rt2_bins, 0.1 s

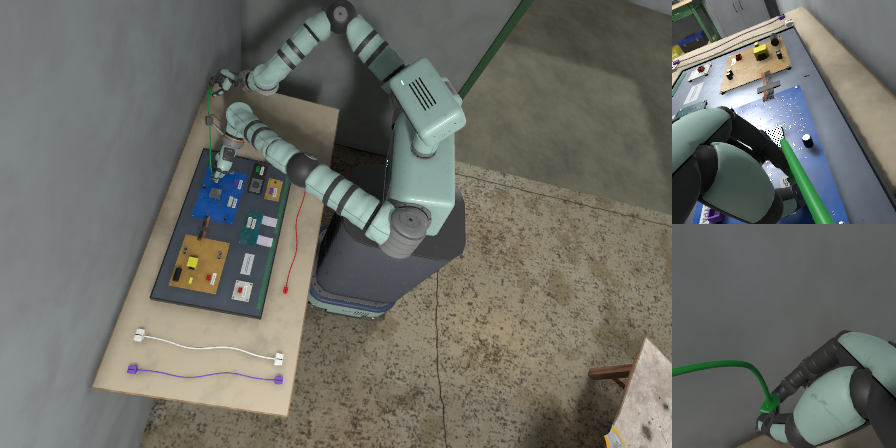R 695 -232 935, 58 37 -73, 63 -77 11, 5, tips 12 28 104, 13 52 105, 5 38 53. L 626 29 862, 39 9 -91, 25 -97 1, 2, tips 13 -31 103, 15 -53 105, 5 -38 53. Base. Camera 384 667 1960, -13 -45 -88, -97 -13 21

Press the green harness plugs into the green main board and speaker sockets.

0 128 128 128 128 128 128 255 128 128 128 128 128 128 128 128 128 128 128 128 128 128 128 255 128 128 128 128 128 128 128 128 128 128 128 128
